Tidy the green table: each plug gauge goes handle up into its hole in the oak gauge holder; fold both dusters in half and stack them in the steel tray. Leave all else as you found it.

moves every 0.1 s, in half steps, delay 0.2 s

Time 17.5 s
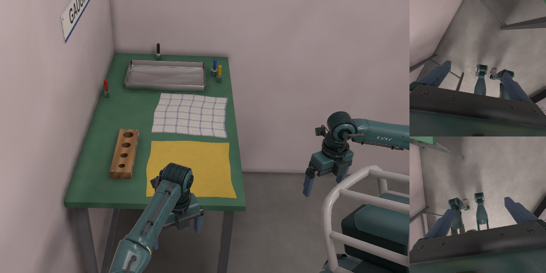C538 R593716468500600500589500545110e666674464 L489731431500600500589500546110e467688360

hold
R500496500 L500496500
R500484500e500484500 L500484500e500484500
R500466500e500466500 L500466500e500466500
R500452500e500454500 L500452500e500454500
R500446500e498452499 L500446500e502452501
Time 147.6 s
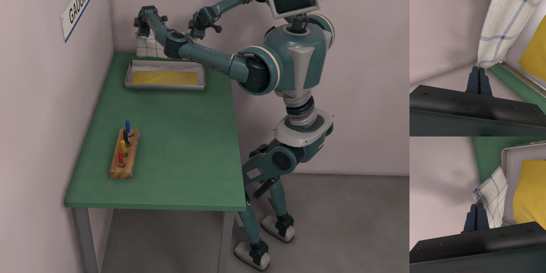C538 R493715721473568568501571429002e570660723 L433715719473569568501570429002e480680614

R500564481 L498564480
R499568470498500499500 L499570470498500499500
R500568456496500499500 L500568456496500501500
R500564448494500500500 L500564448494500500500e486514451
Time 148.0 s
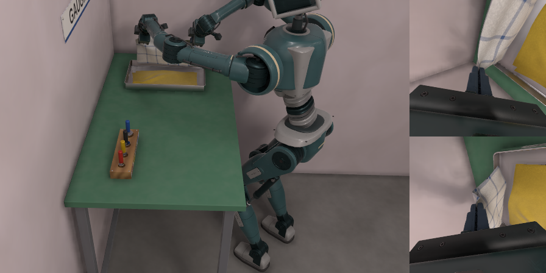C538 R493725718473569568501570429002e568664723 L433725716473569567501570429002e478683612

R502560442494500500500 L500560443494500500500e490508453
R502558442492500499500 L500558443494500500500
R502558444492500499500 L502558444492500499500
R499552445492500499500 L499552445492500499500
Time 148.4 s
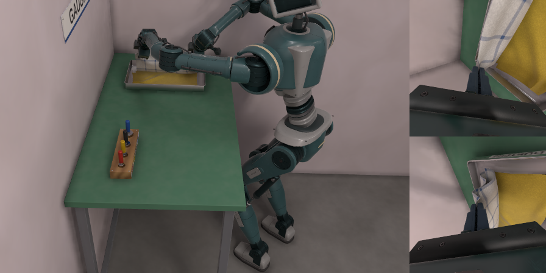C538 R494739706473571565501567426002e562671719 L433739705473571564501567426002e476687602

R501550446494500500500 L501550446492500499500
R501548446493500502500 L499550445492500499500
R500544448492500499500 L500544448494500500500
R502540450492500499500 L502540450494500500500
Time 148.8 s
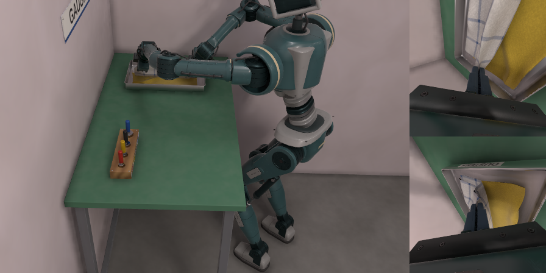C538 R494750695473575561501563422002e557679713 L433750694473575560501563422002e474690593

R502532456 L502532456494500500500
R500524466496498501512 L500524466496500499512
R500512481 L500512481498500499500
hold
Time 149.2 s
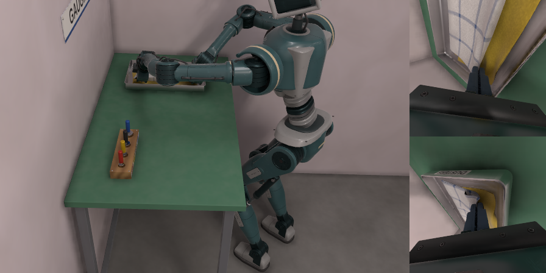C538 R494757685473577557501560420003e553685707 L433757684473578557501559420003e474692586

hold
R501496498 L500498500
R505484491 L505484491e499486489
R510466482 L508466482e499472477
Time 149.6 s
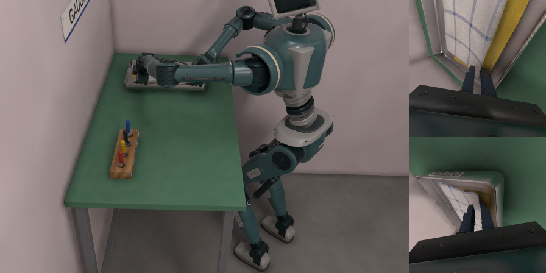C538 R494758683473578556502559419014e553686706 L433758682473578557501559419014e474693584

R511448480500500500503e500462494 L509444480e499468470
R509432484e501458496 L509432484
R512418489e508450502 L512418489
R519410494500502500540e512450508 L520410492498500499540
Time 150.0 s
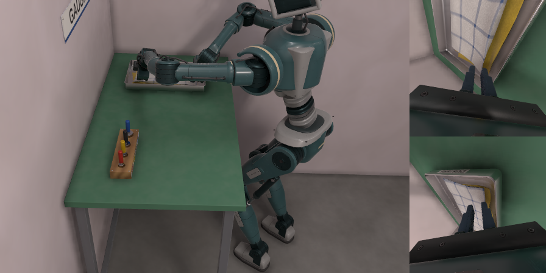C538 R496750680473578556502559419017e553682706 L435750679473578557501559419014e474688580

R529412495500500500540 L530412493498500499540
R536424493501500498540 L534424492500500500540
R532446494503500499540 L532446494500500500540
R525466494502500501540e512466502 L525466495500500500540
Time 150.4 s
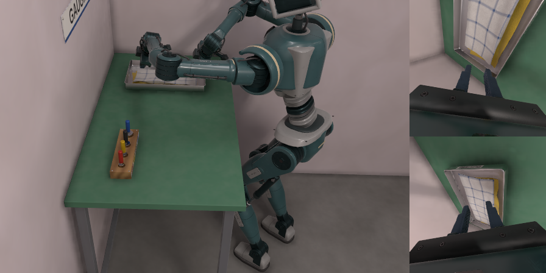C538 R501732678473578556502558419039e555671708 L440731677473578556501559419033e475681575

R513484498500500500537e507476498 L513484498500500500540
R504494501 L504494499500500500535
hold
hold
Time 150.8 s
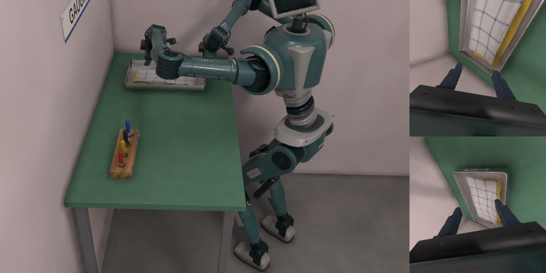C538 R505725677473578556502559419075e558664709 L444725676472578556501559419069e476678572

hold
hold
hold
hold
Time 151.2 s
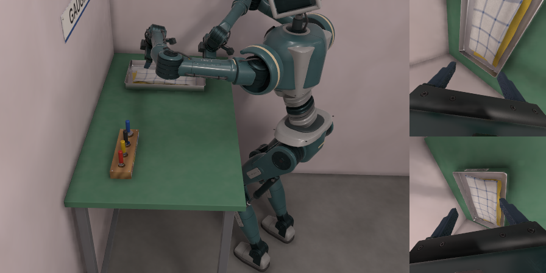C538 R505725677473578556502559419090e558664709 L444725676473578556501559419090e476678572

hold
hold
hold
hold
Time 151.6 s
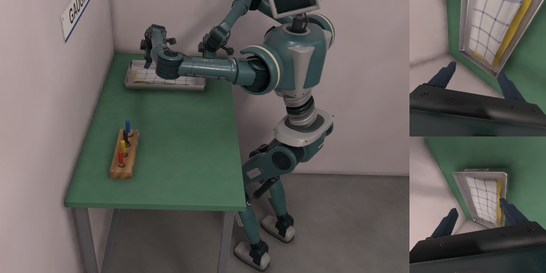C538 R505725677473578556502559419090e558664709 L444725676473578556501559419090e476678572

hold
hold
hold
hold
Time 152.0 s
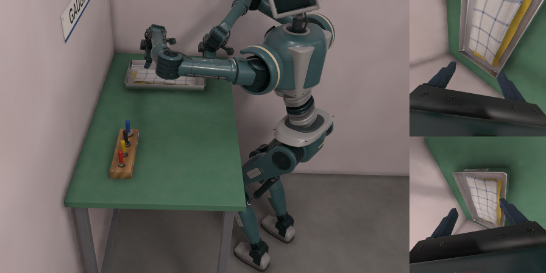C538 R505725677473578556502559419090e558664709 L444725676473578556501559419090e476678572

done
